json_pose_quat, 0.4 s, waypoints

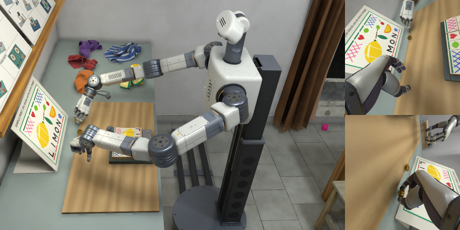R 768 -205 824, 58 4 -81, -7 100 -1, 9, tips 9 28 124, 16 62 125, 6 44 65, -10 41 57, -21 40 52. L 684 137 892, 0 0 -100, -57 82 0, 47, tips 15 -16 124, 24 -78 125, 6 -77 126, -10 -40 66, -22 -39 59. Base. Camera 471 1317 2029, -11 -79 -61, -99 8 7
{"right": {"position": [0.768, -0.205, 0.824], "rotation": [0.308, -0.037, 0.951, 0.007], "gripper": 0.009, "thumb": [0.009, 0.028, 0.124], "index": [0.016, 0.062, 0.125], "middle": [0.006, 0.044, 0.065], "ring": [-0.010, 0.041, 0.057], "little": [-0.021, 0.040, 0.052]}, "left": {"position": [0.684, 0.137, 0.892], "rotation": [0.001, -0.297, 0.955, -0.001], "gripper": 0.047, "thumb": [0.015, -0.016, 0.124], "index": [0.024, -0.078, 0.125], "middle": [0.006, -0.077, 0.126], "ring": [-0.010, -0.040, 0.066], "little": [-0.022, -0.039, 0.059]}, "base": [0.000, 0.000, 0.000]}

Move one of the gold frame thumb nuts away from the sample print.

{"right": {"position": [0.769, -0.205, 0.848], "rotation": [0.308, -0.037, 0.951, 0.006], "gripper": 0.000, "thumb": [0.012, 0.032, 0.123], "index": [0.016, 0.057, 0.124], "middle": [0.006, 0.044, 0.063], "ring": [-0.010, 0.042, 0.056], "little": [-0.021, 0.041, 0.052]}, "left": {"position": [0.684, 0.137, 0.893], "little": [-0.021, -0.039, 0.060]}}
